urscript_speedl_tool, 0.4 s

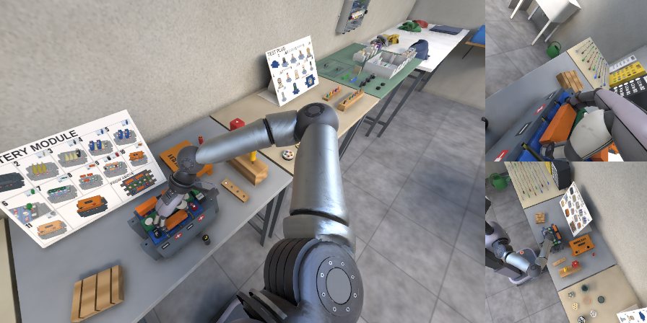R -193 522 241, -3 100 1, -73 -1 -68, 55, tips 12 6 104, 20 73 105, 4 73 105, -8 36 47. Base. Head -48 49. Camera 643, 0 75 66, 100 0 0

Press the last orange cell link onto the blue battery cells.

speedl(in_tool([0.001, 0.001, 0.011, 0.00, 0.00, 0.00]), a=5)
rq_move(126)
set_thumb([0.000, 0.000, 0.000])
set_index([0.000, 0.000, 0.000])
set_middle([0.000, 0.000, 0.000])
set_ring([0.000, 0.000, 0.000])
set_base([0.000, 0.000, 0.000])
set_head([0.00, 0.00])
